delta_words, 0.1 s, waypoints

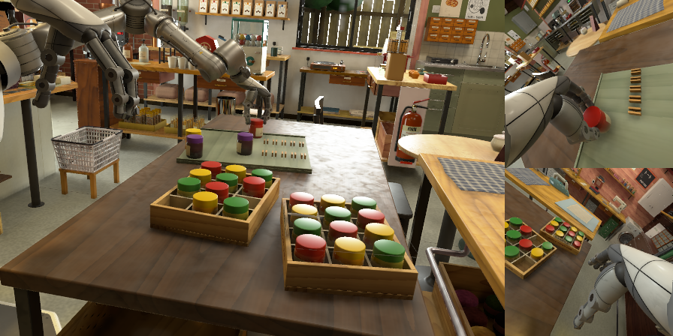R -212 111 564, 0 100 0, 98 0 -20, 104, tips 9 -10 133, 25 112 135, 6 113 135, -11 113 131. L 33 299 1397, 0 100 0, -81 -1 -59, 39, tips 14 -20 134, 25 -77 135, 7 -75 135, -11 -43 71. Base. Camera 365, 2 32 95, 100 -6 0

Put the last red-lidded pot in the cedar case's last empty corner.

R right 0 tipaway 0t500500500i500500500r500500500 L up 1 close 17t502484498i499507499m499505498r500500497 B500500500
